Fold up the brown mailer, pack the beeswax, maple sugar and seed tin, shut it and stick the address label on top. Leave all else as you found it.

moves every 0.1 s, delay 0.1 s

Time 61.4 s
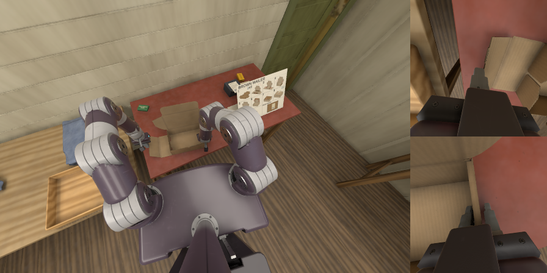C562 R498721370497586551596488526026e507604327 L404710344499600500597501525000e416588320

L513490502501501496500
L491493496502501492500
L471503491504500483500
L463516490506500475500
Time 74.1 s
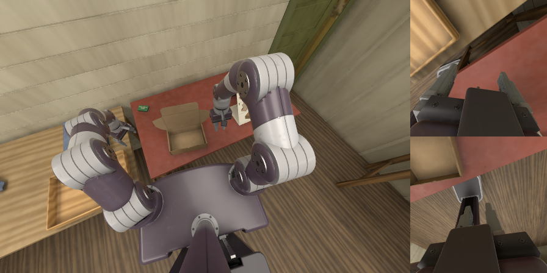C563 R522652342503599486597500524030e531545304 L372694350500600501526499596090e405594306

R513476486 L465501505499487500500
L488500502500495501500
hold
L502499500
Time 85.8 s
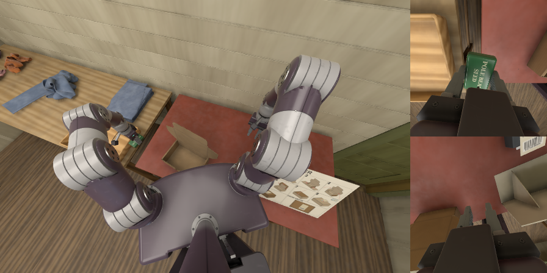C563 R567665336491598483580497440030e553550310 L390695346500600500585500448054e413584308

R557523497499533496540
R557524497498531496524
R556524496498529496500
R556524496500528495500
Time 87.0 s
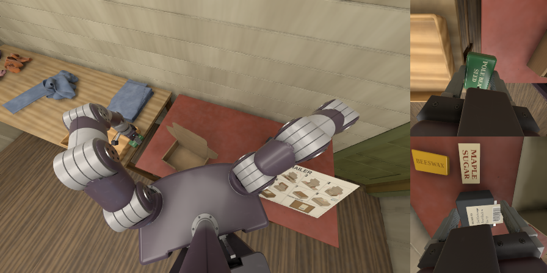C563 R637695332500600498473498404089e595584310 L390695346500600500585500448054e413584308

R552521496501514497500e528538498 Le500501500
R533513497
R512505499500502498500
hold
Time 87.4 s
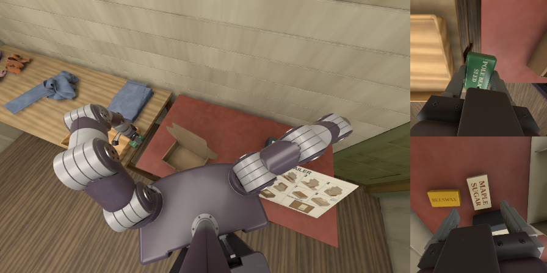C563 R653704331502600498457499410089e605600309 L390695346500600500585500448054e412585308

hold
hold
hold
hold
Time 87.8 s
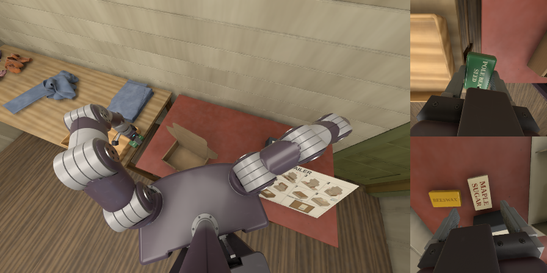C563 R654703331503600498457499410089e605600309 L390695346500600500585500448054e413585308

hold
hold
R499515495501500501485
R500533492502499502500
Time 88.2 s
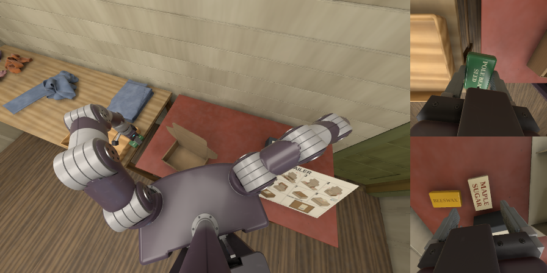C563 R654704331503600498457500410089e605600309 L390695346500600500585500448054e413585308

R501543492501498502500
R501541495501499501500
R500532497
R499520498501500500460
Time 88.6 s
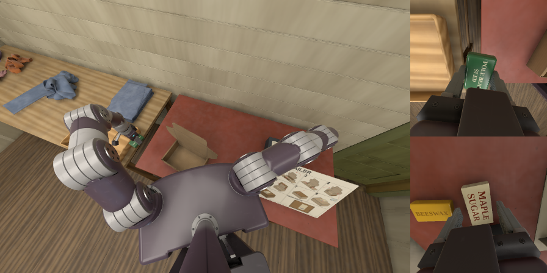C563 R654721329500600499458499409074e606616308 L390695346500600500585500448054e412585308

R499509499501500500460
R499504499500500499490
R499504499500500500490
R499499499500500500490
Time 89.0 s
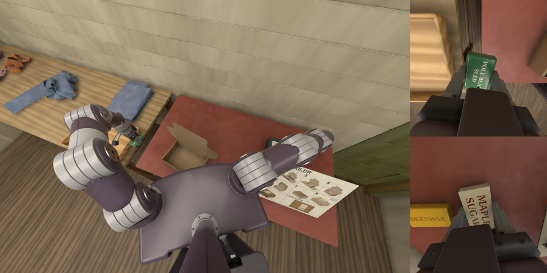C562 R655724329500600500459500409054e607622308 L390696346500600500585500448054e413585308

R499478499
R499452499
R496435499
R488435500
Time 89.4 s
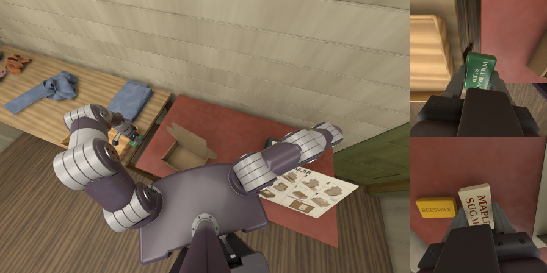C563 R654712329501600500459500409054e606611307 L390695346500600500585500448054e412585307

R473445503
R458456506
R448466508
R443470508500499502500
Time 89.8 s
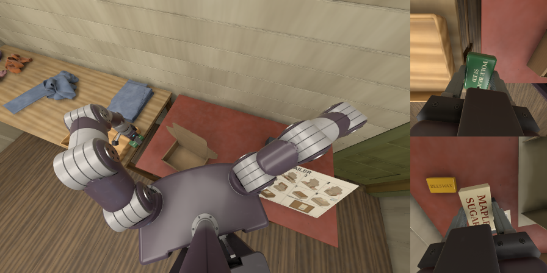C563 R642691331501600500458501409054e600585309 L390695346500600500585500448054e412585308

R441471508498496503500
R441472508496494505500
R442472508495491508500
R442473508494488509500
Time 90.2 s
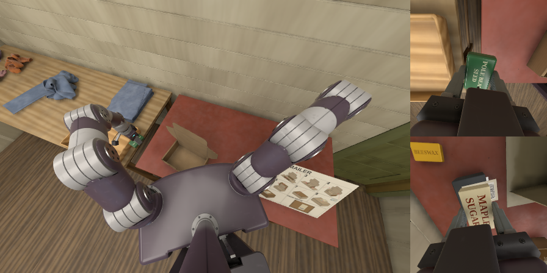C563 R615678336496600496467494406054e584566312 L390695346500600500585500448054e413585308

R442473508493487509500
R442472509493487507500
R442472509495487504500
R442472508498487502500
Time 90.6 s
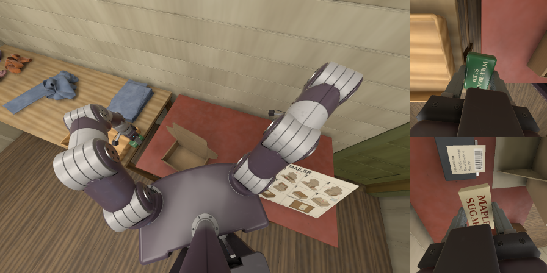C563 R594669340490598486483484403054e574558315 L390695346500600500585500448054e413585307

R442472507499487501500
R442472508499487500500
R442472508499487500500
R442473508499487500500
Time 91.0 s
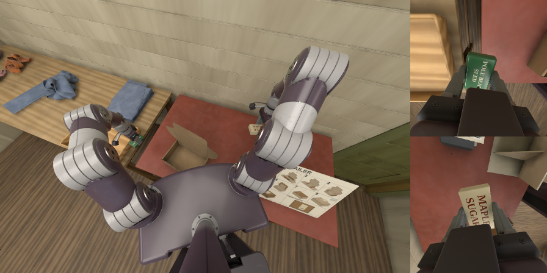C563 R570658344494598482502483402054e557549314 L390695346500600500585500448054e413584308

R442473508499487500500
R443473508500487500500
R443472508500487500500
R442474505500488500500
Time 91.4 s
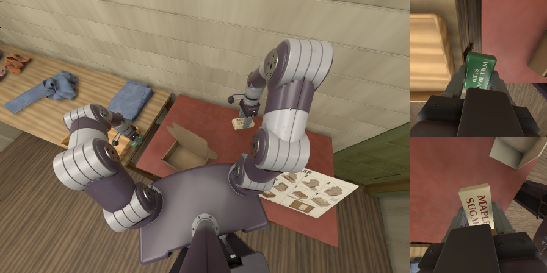C563 R546647348499598481520482404054e543542310 L390695346500600500585500448054e413584307

R441479497500487499500
R441485487500487499500
R443491477500487499500
R444496470500487499500
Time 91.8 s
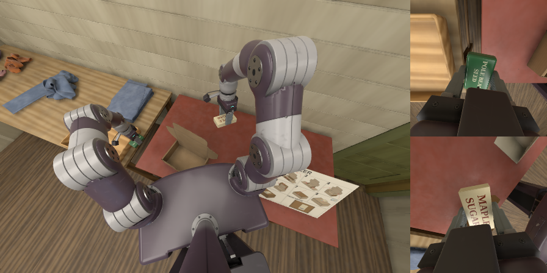C563 R519639345507598482539481410054e529539304 L390696346500600500585500448054e413584307

R445498467500487499500
R446499467500487499500
R446499467500487500500
R446499467501487500500
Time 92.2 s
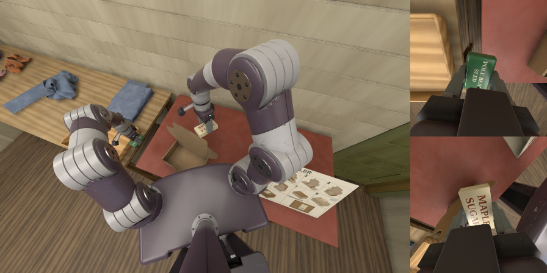C563 R498639334512598485553480418054e522538299 L390695346500600500585500448054e413584308

R446499466501487500500
R447501467501487500500
R453514471500487500500
R462529476499488501500
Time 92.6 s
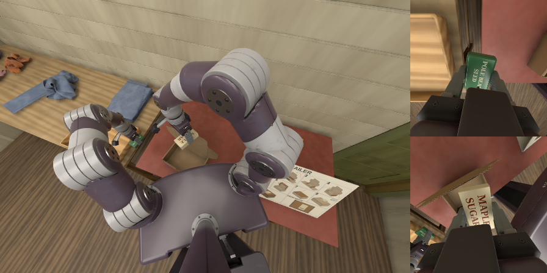C563 R475640321516598490568481429054e512540295 L390695346500600500585500448054e413585308

R479546486498488502500
R493557495498488502500
R501562499498488502500
R502561500499490503500
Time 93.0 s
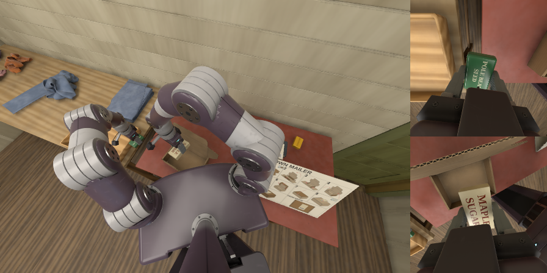C563 R468661317518598490579479443054e497550299 L391696346500600500585500448054e414585308

R502562500502494507500
R502562500506498510500
R502562500507499512500
R502557500507500512500
